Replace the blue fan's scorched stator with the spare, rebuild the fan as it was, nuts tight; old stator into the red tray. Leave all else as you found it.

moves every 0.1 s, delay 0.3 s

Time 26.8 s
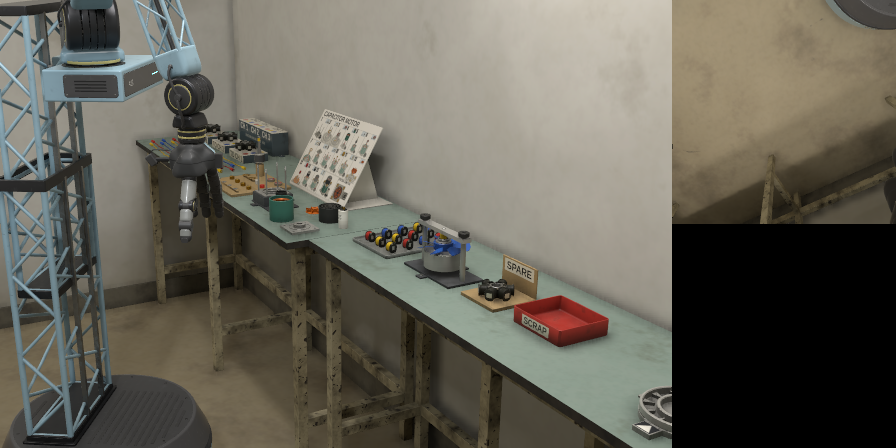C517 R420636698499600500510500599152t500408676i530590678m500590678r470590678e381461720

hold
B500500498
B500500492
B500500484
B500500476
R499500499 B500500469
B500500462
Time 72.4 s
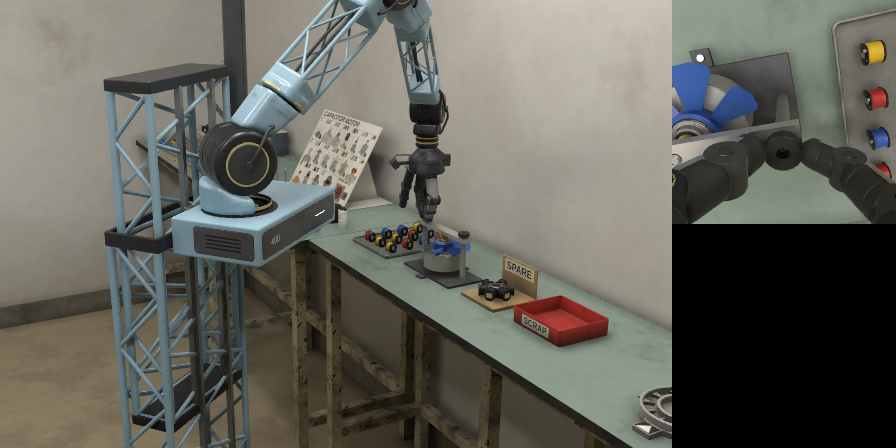C517 R558660794500600501467499595022t500476675i530599675m500521677r470599675e527509717

R499499499500451499500
R499499500500451500500
R500499499500452500500
R500499500500453500500
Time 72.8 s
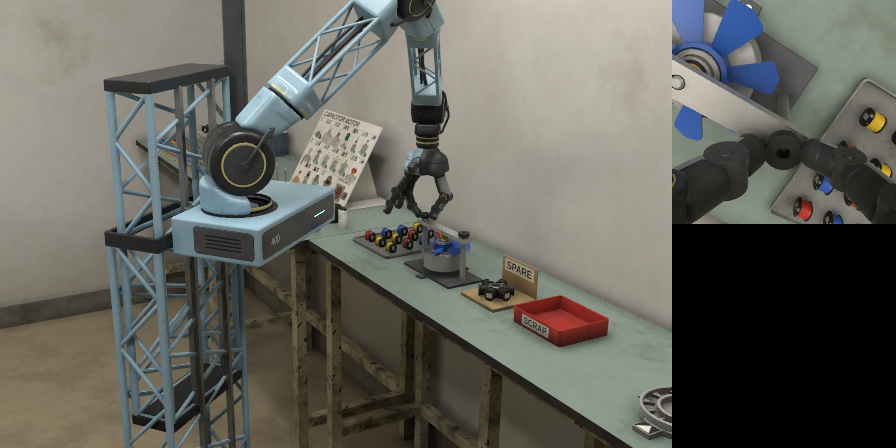C517 R558660793499600500413500548022t500476675i530599675m500521677r470599675e535514710

R500499499500454500500
R500499499500454500500
R500499500500453500500
R500499500500454499500
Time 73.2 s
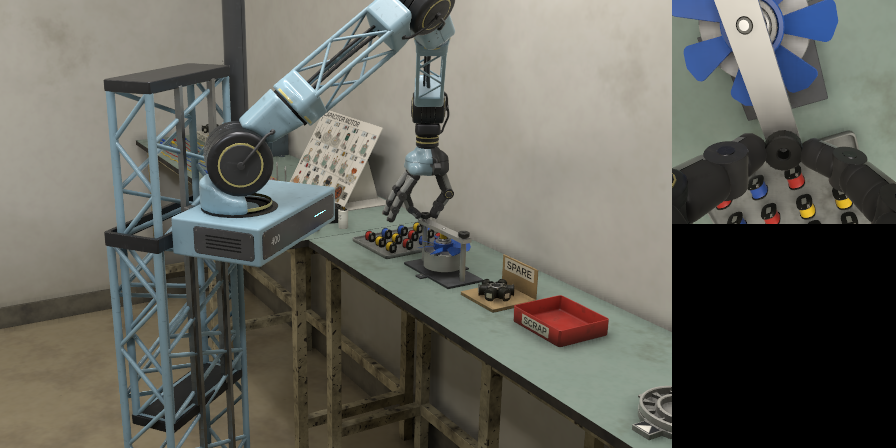C517 R558660793500600500402500479022t500476675i530599675m500521677r470599675e542520703

R500499500500456499500
R499499500500461500500
R500499500500469500500
R500499500500482500500
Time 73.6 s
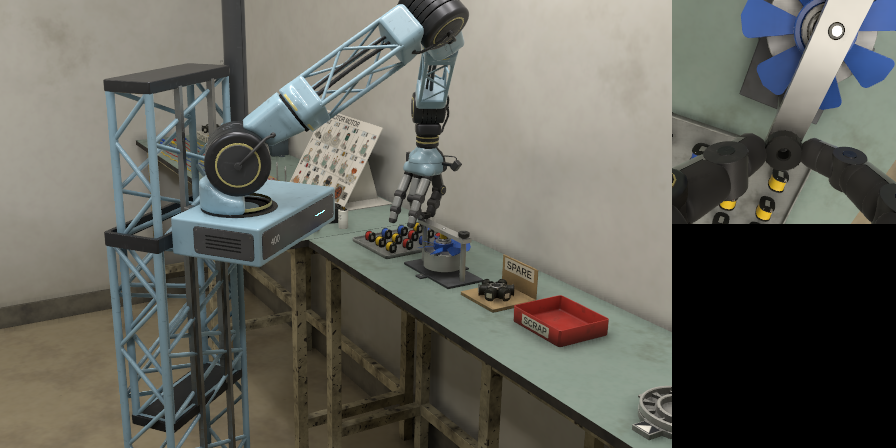C517 R558660793500600499438499422022t500476675i530599675m500521677r470599675e549526698

hold
hold
hold
Rt500505498m500492497
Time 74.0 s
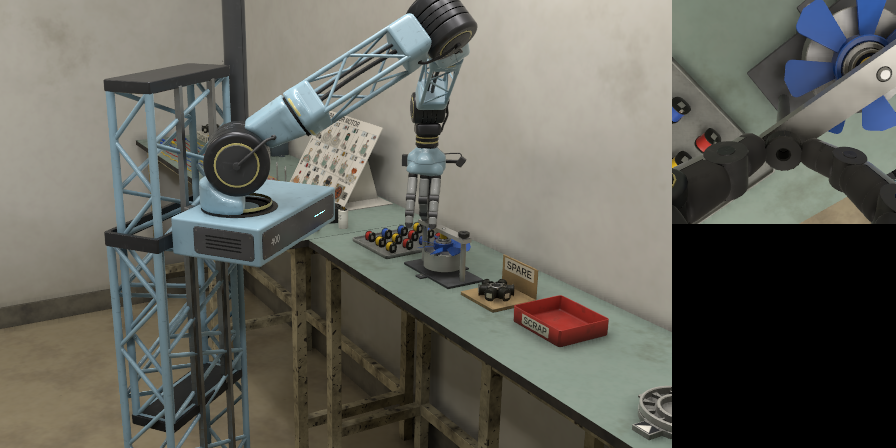C517 R558660793500600499479499402022t500476675i530599675m500521677r470599675e552531695

R500499500500502500500t500501500m500499500
Rt500499500m500501500
R500499499500504500500t500499500
R500499499500514500500t500499500m500500499e498497501
R499499500500526500500t500499500m500501500
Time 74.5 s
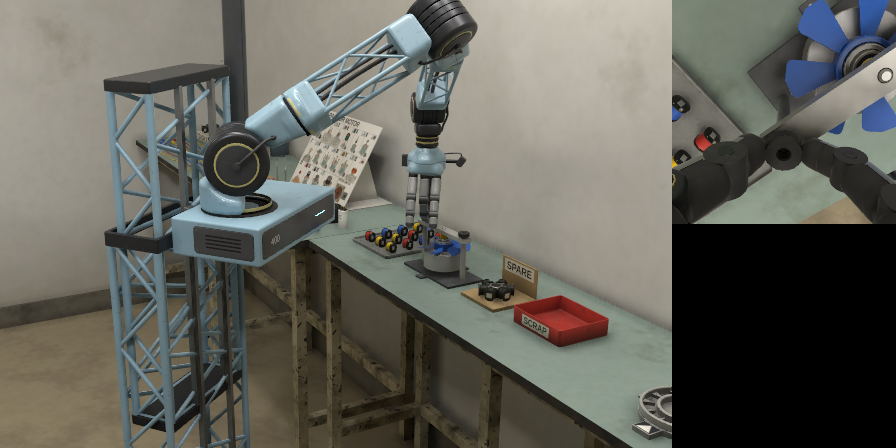C517 R558660793500600499478499402023t500476675i530599675m500522677r470599675e552531695

R499500500500536500500t500496500m500504500
R500500499500543500500
R500499500501546500500i500502499r500502499
R500499500501547500500i500513492r500513492
